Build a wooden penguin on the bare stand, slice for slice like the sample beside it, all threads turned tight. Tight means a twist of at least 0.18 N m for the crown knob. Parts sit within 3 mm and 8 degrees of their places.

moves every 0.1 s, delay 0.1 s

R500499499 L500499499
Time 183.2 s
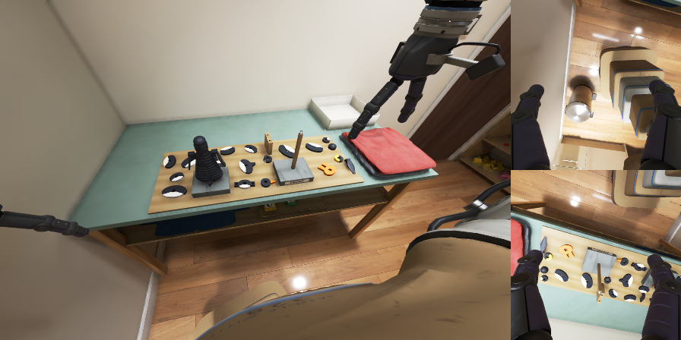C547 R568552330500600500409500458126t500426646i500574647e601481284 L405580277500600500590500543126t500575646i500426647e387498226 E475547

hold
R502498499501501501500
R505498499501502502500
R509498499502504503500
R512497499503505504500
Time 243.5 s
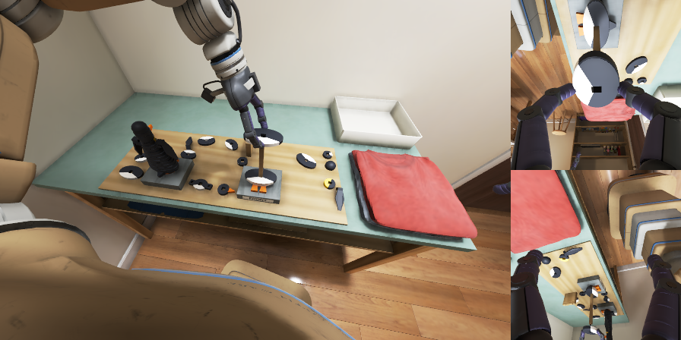C552 R603568276477596513450500413126t500426646i500574647e635508216 L507572332538592493515501599050t500534645i500468646e427508321 E520552

hold
hold
L498499500
L497499500
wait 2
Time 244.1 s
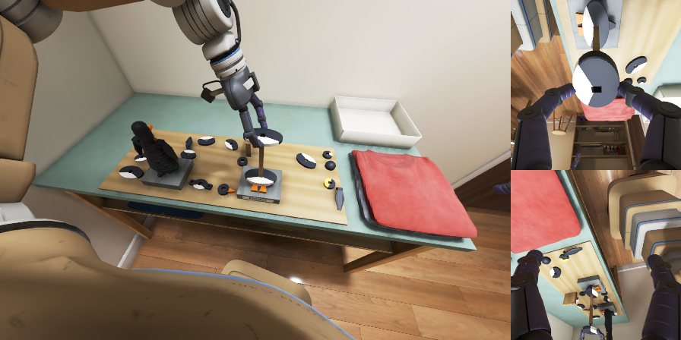C552 R603568276477596513450500413126t500426646i500574647e635508216 L506572332539592493516501599050t500534645i500468646e426508321 E520552

hold
L499501500
L499503500
L498506499
L498508499
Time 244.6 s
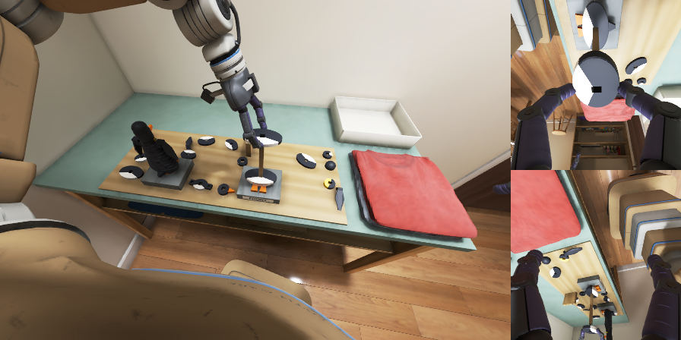C552 R603568276477596513450500413126t500426646i500574647e635508216 L506573333538592493516501599050t500534645i500468646e426509322 E520552

L499509499
L499510499
L499514499t500474493i500538485
L499520499
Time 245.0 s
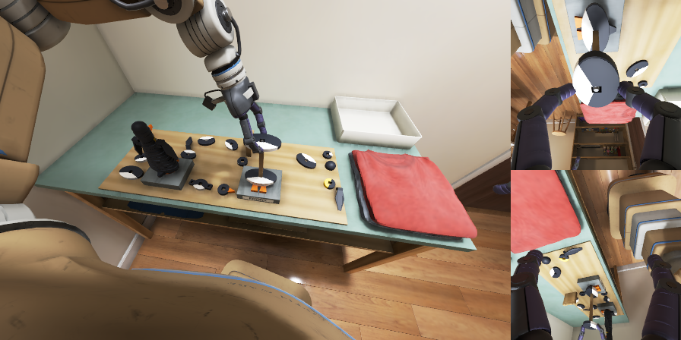C552 R603568276477596513450500413126t500426646i500574647e635508216 L506577333538592493516501599050t500534645i500468646e426511323 E520552

L499530499
L499538500501500500500
L499541500
L498541499e503520506
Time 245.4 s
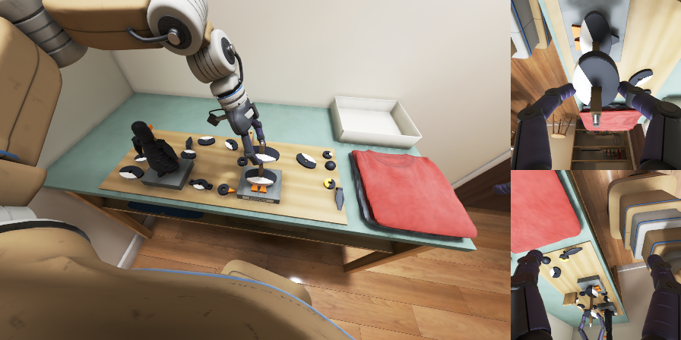C552 R603568276477596513450500413126t500426646i500574647e635508216 L506590333538592493516501599050t500534646i500468646e426518326 E520552

L498537499e503519505
L499531499
L499522499
L499515499
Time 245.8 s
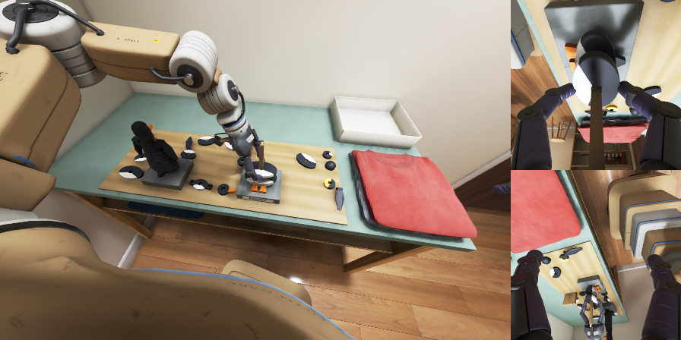C552 R603568276477596513450500413126t500426646i500574647e635508216 L506606332538592493516501599050t500534646i500468646e427527328 E520552

L499508499
L499505499
hold
hold
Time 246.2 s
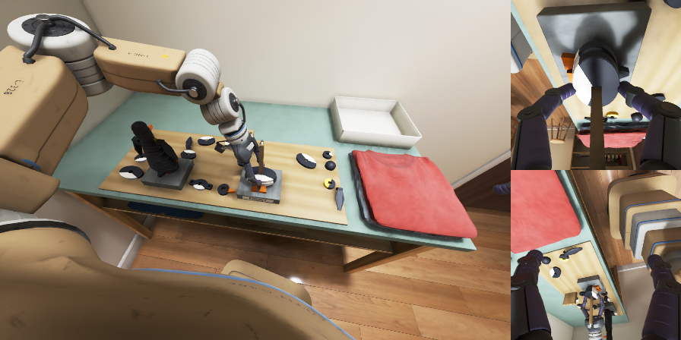C552 R603568276477596513450500413126t500426646i500574647e635508216 L506611332538592493516501599050t500535646i500468646e427530329 E520552

hold
Lt500487498i500520495
Lt500499500i500501500
Lt500502500i500498500
Lt500504500i500496500
Lt500509500i500490500
Lt500509500i500489500
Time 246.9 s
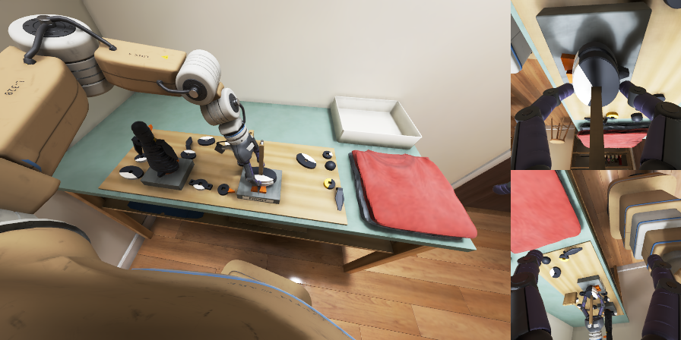C552 R603568276477596513450500413126t500426646i500574647e635508216 L506611333538592493515501599057t500538646i500464646e427530329 E520552

Lt500505500i500493500
hold
Lt500499500
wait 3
L497494500
L494487500
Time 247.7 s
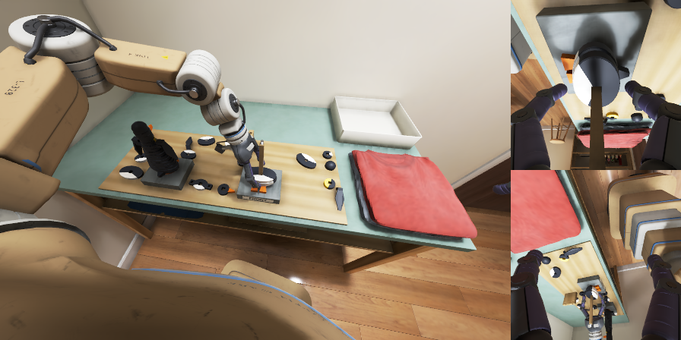C552 R603568276477596513450500413126t500426646i500574647e635508216 L506611332538592493516501599072t500544646i500456647e427530329 E520552

L488477500
L482468498500500501500
L477461495500501503500
L472456493500501504500
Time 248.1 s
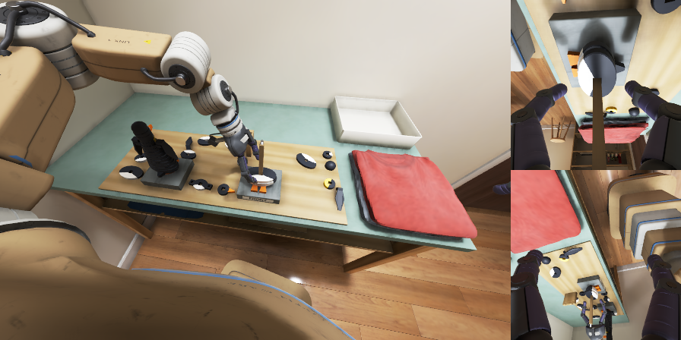C552 R603568276477596513450500413126t500426646i500574647e635508216 L502603332538592494515500599072t500544646i500456647e422526327 E520552

L470453491500500505500
L468452490501500505500e482471483
L468456489501501506500e484470481
L469457489500501506500e485467477
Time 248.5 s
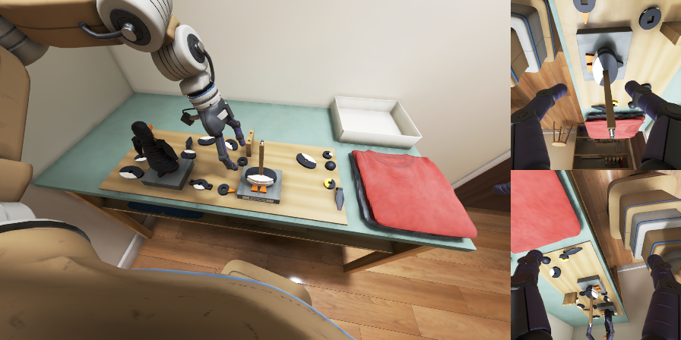C552 R603568276477596513450500413126t500426646i500574647e635508216 L490584329533594495516500599072t500544646i500456647e414514321 E520552

L473461490500501505500e487467475
L477467492e489474477
L482475493500500503500e493481482
L487483495e497487488
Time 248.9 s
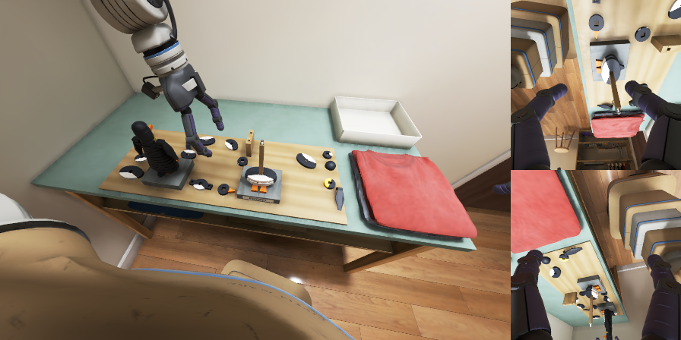C552 R603568276477596513450500413126t500426646i500574647e635508216 L478568326527596496517499599072t500544646i500456647e406502310 E520552

L492489497e499491493
hold
hold
hold
